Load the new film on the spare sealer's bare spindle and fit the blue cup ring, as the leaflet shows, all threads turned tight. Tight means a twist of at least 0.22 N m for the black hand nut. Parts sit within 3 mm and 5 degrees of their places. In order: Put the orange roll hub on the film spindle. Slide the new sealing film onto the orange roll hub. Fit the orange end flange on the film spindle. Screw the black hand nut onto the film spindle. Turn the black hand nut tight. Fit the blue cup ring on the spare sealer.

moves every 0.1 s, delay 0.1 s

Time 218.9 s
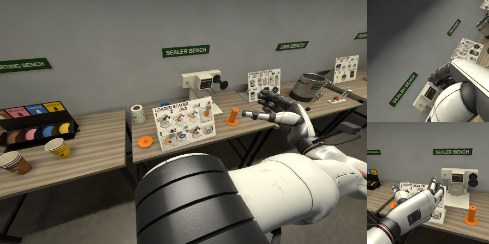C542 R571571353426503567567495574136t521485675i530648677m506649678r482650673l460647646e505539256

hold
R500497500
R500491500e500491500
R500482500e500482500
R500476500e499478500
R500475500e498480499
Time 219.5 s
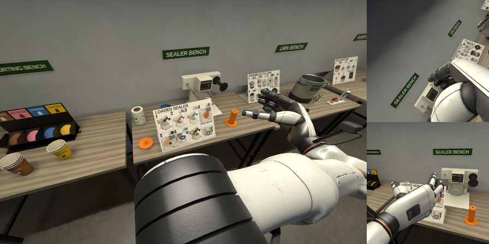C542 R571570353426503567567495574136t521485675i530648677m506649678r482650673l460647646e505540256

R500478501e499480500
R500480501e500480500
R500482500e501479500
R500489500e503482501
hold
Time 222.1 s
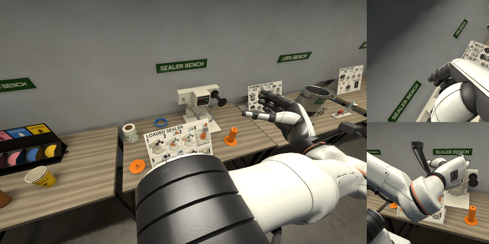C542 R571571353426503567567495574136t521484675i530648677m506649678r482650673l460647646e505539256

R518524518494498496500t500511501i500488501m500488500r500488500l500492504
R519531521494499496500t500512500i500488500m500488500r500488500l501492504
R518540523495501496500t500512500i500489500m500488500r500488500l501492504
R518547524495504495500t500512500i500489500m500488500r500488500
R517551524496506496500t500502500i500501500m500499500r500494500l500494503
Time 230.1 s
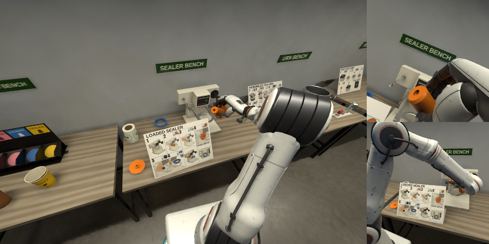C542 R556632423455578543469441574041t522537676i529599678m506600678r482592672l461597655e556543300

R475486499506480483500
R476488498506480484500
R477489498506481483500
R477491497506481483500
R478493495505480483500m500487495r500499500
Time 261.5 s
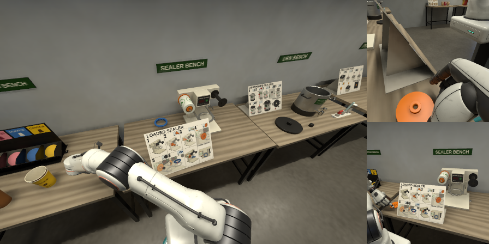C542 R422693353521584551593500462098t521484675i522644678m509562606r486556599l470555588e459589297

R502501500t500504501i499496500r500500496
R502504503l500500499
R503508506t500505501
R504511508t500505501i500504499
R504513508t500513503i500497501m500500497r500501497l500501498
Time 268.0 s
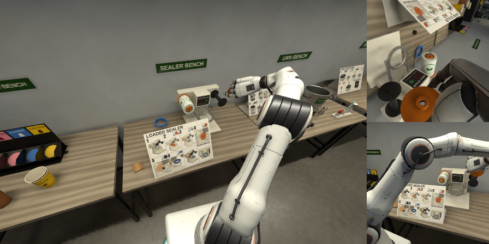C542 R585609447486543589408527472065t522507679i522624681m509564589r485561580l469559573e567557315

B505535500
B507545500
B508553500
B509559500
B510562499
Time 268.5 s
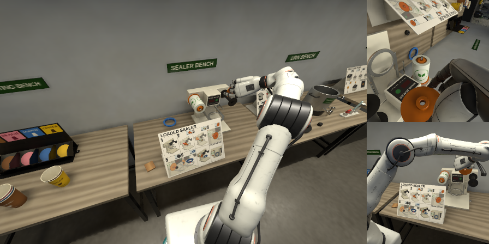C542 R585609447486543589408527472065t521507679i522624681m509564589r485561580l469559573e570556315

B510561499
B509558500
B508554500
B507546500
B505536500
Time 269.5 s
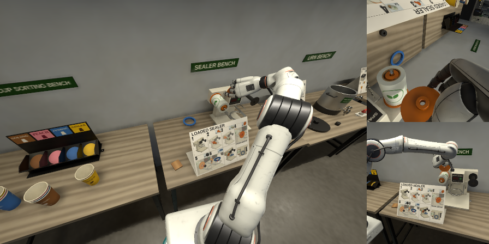C542 R585609447486543589408526473065t521508679i522624681m509564589r485561580l469559573e567556315

hold
hold
hold
R499500498
R499505493497499501500
R498512487494499503500
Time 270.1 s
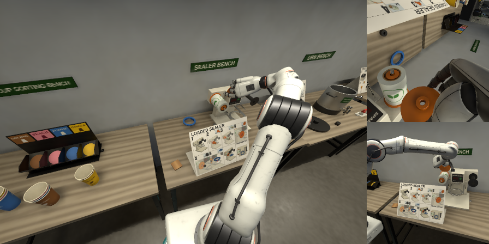C542 R585609448486543589408526472065t522508679i522624681m509564589r485561580l469559573e567557315

R496519483492499504500
R495524481491499504500
R492526484493499504500
R491526490496500503500
R491520499498501502500
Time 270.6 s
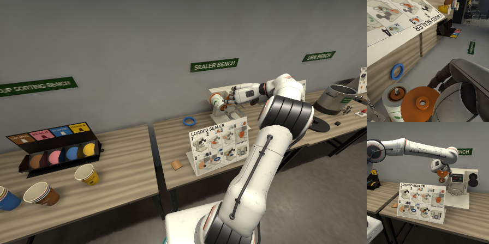C542 R583621439481554582407516468065t522508679i522624681m509564589r485561580l469559573e568557315

R493514505500501501500
R495507504
hold
hold
hold
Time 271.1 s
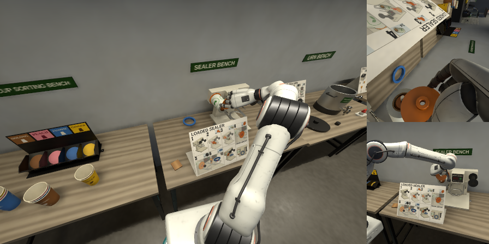C542 R580628441481554582406514469065t522508679i522624681m509564589r485561580l469559573e568558317

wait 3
R498498498
hold
hold
R499499499
hold
R499501501500501500500
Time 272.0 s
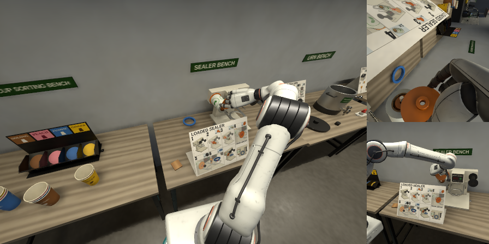C542 R579628440481554582406514469065t522508679i522624681m509564589r485561580l469559573e568558317

R498505504
R497512504500501500500
R498520502
R499524499500501500500t503530499
R499525498
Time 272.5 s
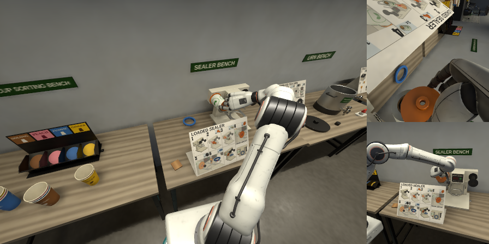C542 R579635442482555582406514470065t522507679i522624681m509564589r485561580l469559573e568560319

R499520498
R499515499
R499509500
R499504501
R499500501
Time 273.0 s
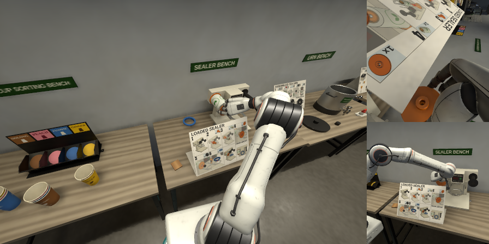C542 R578645443482554582405514471065t523507679i522624681m509564589r485561580l469559573e570562321

R498499502
R498499502
R498499502
R498499502
Rt500530499
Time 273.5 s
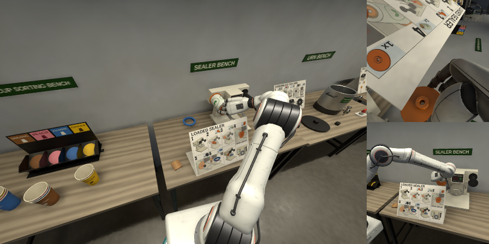C542 R578645444483554582405514471065t523507679i522624681m509564589r485561580l469559573e569563322

R499500501
hold
hold
R498499501
R497499504
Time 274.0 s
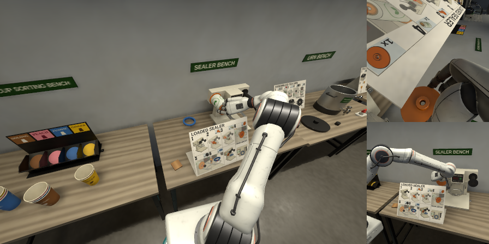C542 R578645445483554582405514471065t522507679i522624681m509564589r485561580l469559573e570564322

R497499506
R497499506
R497499505
R498499505
R498499503
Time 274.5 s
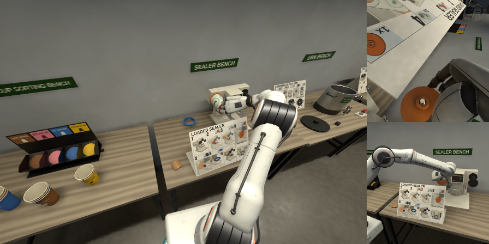C542 R577645448482555582405514471065t522507679i522624681m509564589r485561580l469559573e569565324

R499499501
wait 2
Rt501515500i501486500
R499500500t500501500i500499500
Rt500499500i500501500
Rt500499501i500501501
Rt500499501i500501501
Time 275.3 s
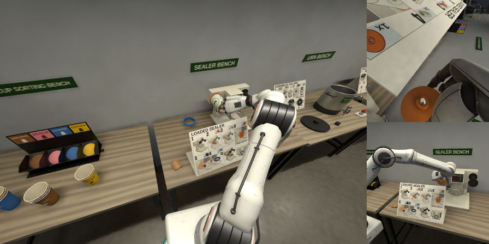C542 R577645449483554582405514471068t522506679i522626681m509564589r485561580l469559573e569566325

Rt500498501i500502501
R500498498t500487498i500513498m500499506r500497504l501498503
R500497496t500483496i500518495m500498510r500496505l500498504
R502492488i500518495m500497511r500497509l501497508
R503486479500500499500t500491497m499500509r500499507l500499505
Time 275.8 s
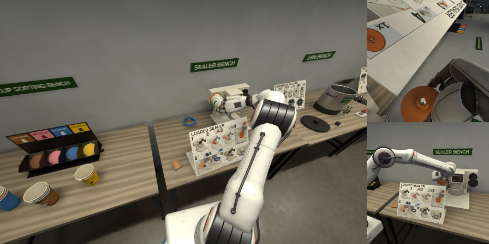C542 R577645449483554582405514471083t522494678i522634680m509562595r486558583l469558575e569566324

R500479474499498495500i500509497m499501506r500500506
R495475473498494490500l501500502
R489475478497491484500t500499500i500507498m500500502r500500503l501500502
R483479485495488480500t500499500r500500503l501500502
R479484491494487478500l500500502
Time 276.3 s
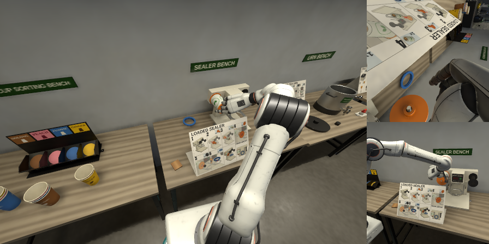C542 R576635437485558580411527464096t522485675i522642678m509562605r486557592l469556581e563554314

R478489495494487478500l500500502
R476494499494486478500
R476499501494486478500l501499501
R475505502493486478500
R475510503493486478500
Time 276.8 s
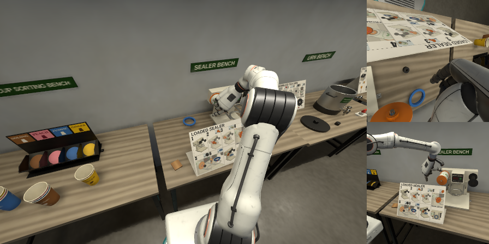C542 R565631433492569571440554441099t522484675i522648676m509562605r486557594l469556584e552549313

R476516504492486479500
R476522504491486479500
R478527503491487479500
R478531503491487479500
R479534502491487480500
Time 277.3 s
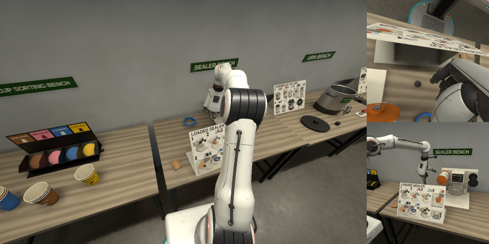C542 R553642435504580560483559421099t522484675i522648676m509562605r486557594l470555584e541554322

R479537501490487479500
R480539500490487479500
R481540498490487479500
R483541495491488479500
R484541492491488479500
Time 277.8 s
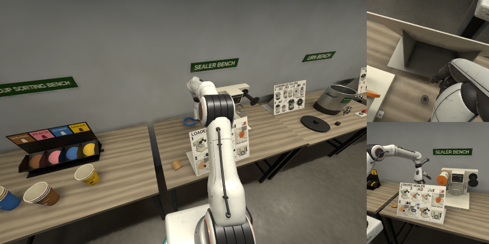C542 R543663434523585548525542413099t522484675i522648676m509562605r486557594l470555584e527566334

R486542487490488479500
R488540485491489480500
R491535484493490483500
R493530484493492486500
R496523486495494489500
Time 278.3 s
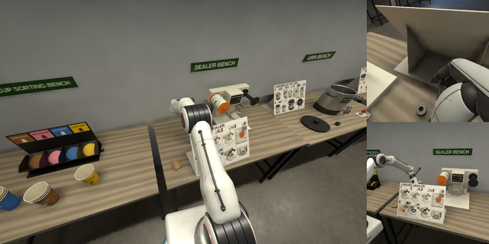C542 R538684428544580541555512417099t522484675i522648676m509562605r486557594l470555584e513581341

R497517489496495492500
R499508494498497496500
hold
hold
hold
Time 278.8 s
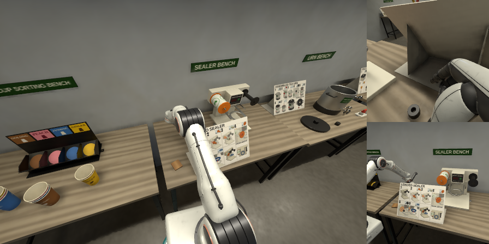C542 R537692423551576540562500422099t522484675i522648676m509562605r486557594l470555584e509586342

hold
hold
R502500499
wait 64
R502502502t500507502i500498501
R504505505t500512502i500493502
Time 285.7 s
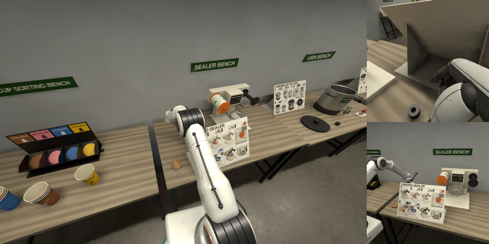C542 R537692423550577540562500421099t522484675i522648676m509562605r486557594l470555584e509586342

R506509506t500516501i500489501
R507511507500500500500t500512500i500488501
R508511506t499509500i499489500
R508512506t499510500i499489500
R507511505t500513500i500489500
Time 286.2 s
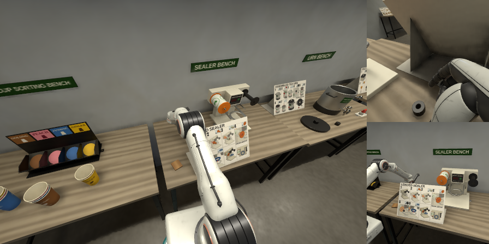C542 R540697427551577539561500421074t522502677i522633678m509562605r486557594l470555584e510592345

R507508504i500489500
R505505502t500509500i500489500
R503503502t500509500i500489500
Rt500509500i500489500
R501500499t500509500i500488500
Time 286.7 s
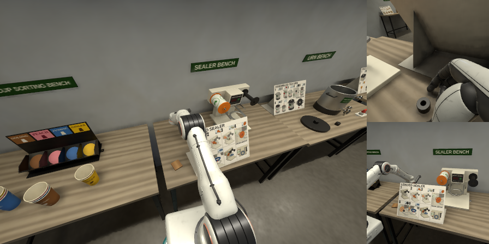C542 R543702430551577540562500421049t521518677i521615678m509562605r486557594l470555584e511597347

Rt500509500i500488500
Rt500509500i500494500
Rt500500499
Rt500509498i501488498m500500498r500500498l500501498
Rt500511498i501484497m500500495r500500496l501501496
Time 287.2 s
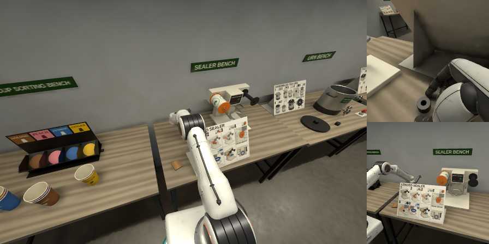C542 R543702430551577540562500421030t522530677i522602678m509562605r486557594l470555584e511597347

Rt501508499i501489498r500500496
Rt500497501i499503501m500500503r500500502l500499502
Rt500496501i499505501
Rt500501500i499500500m500500502r500500501l500500502
Rt500508499i500493499m500500496r500500496l501501497
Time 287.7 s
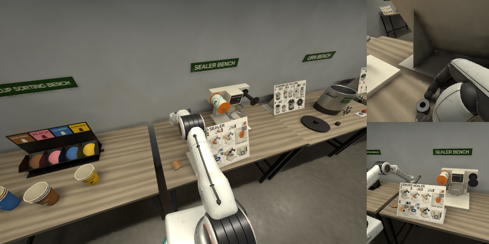C542 R543702430551577540562500421022t522534676i522594677m509561604r486557593l469555583e511597347

Rt500501501i500501501m500501501r500500501l501500501
Rt499502501i499499501r500500502
Rt500499500i500502500
Rt500505499i500494499m500500499r500501498l500500499
Rt500509498i501491498m500499495r500500496l501500496
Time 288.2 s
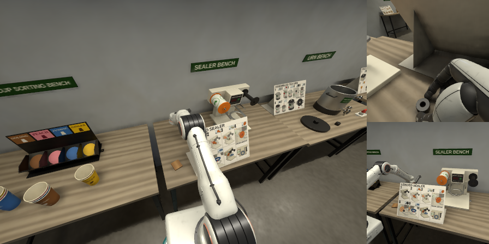C542 R543702430551577540562500421018t522538677i522593678m509562605r486557594l470555585e511597347

Rt501509498i501491498r500500496l501501496
Rt501507499i501494499m500500495r500500496l501501496
Rm500500495r500500496l501501496
Ri500494499r500500496
Rt500508498i500492498m500500496r500501496l500501497
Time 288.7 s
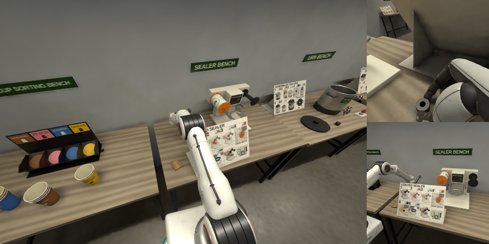C542 R543702430551577540562500421014t522541676i522590678m509562598r486557588l470556579e511597347

Rm500500496r500501496l500501497
R501497499t500509498i501491498m500500496r500501496l500501497
R501488499m500500496r499501496l500501497
R500476500m500501497
R500464503502502502500
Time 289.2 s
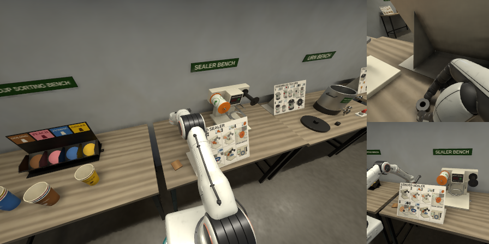C542 R543700429551577540562500421013t521541676i522590678m510562592r486558582l470558574e511595346

R500457504504506506500t501509498m500502498r500502498l500501499
R503452505507510511500
R506450505509513515500
R509454502510515518500
R510457499510516519500
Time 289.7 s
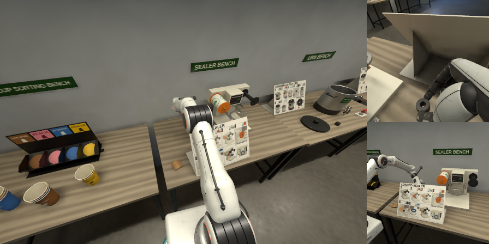C542 R543677432544580541550517415014t521541676i522590678m510564589r486560580l469559572e517580341

R511461496510516519500
R512464495510516519500
R514466494509516520500
R515468493509516520500
R516469493510515519500
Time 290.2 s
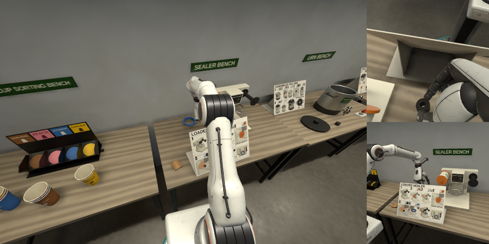C542 R548657431528584546511545411014t521541676i522590678m510564589r486560579l469559572e530563332

R516471492510515519500
R518473493509516520500
R521475494509516520500
R524480494510515520500
R526484495510515520500
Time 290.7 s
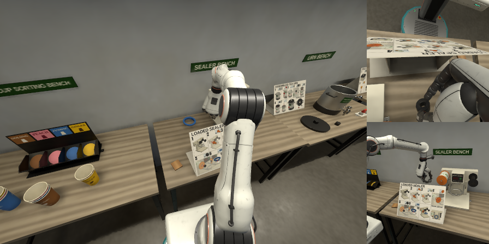C542 R556642428513583555467556424014t521541676i522590678m510564589r486560579l469559572e542552319

R528488499511514520500
R530492503512514519500
R530496506512513518500
R529498509512513517500
R524500511511511515500
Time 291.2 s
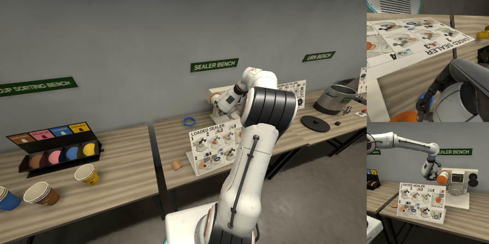C542 R570635430501573569429549450014t521541676i522590678m510564589r486560579l469559572e553549312

R519501512510509513500
R515501511509508509500
R511501508507506506500
R505500503504503503500
R502500500502501501500
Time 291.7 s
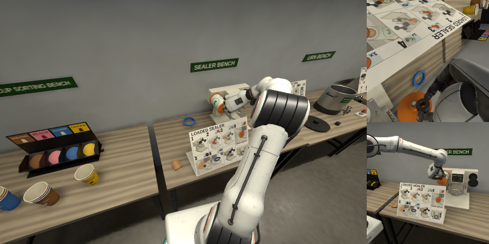C542 R580635438499561579412538470014t521541676i522590678m510564589r486560579l469559572e560551312

hold
hold
hold
hold
R498499498
R497499498
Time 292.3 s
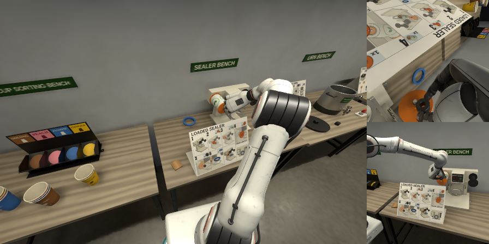C542 R581635438499560580412538472014t521541676i522590678m510564589r486560579l469559572e560551312

hold
hold
hold
R498503500500499500500
R497508501500498500500
R498514501500498500500
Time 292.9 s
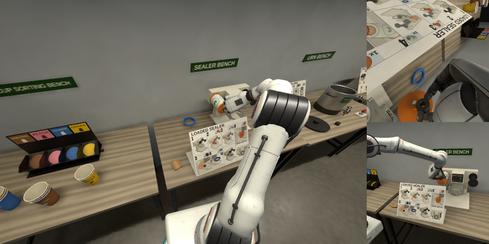C542 R580636438499560580412538470014t521541676i522590678m510564589r486560579l469559572e560551312

R499517500501498500500
R499516499
R499511499
R499506500
R499503501
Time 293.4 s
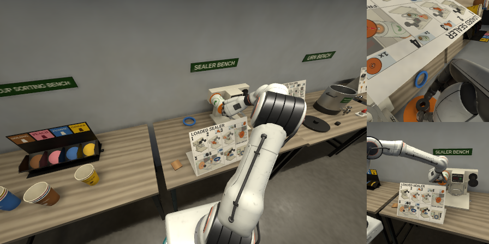C542 R579644439497559581413538469014t521541676i522590678m510564589r486560579l469559572e562554315

R499500502
R499499502
R498498502
R498499502
hold
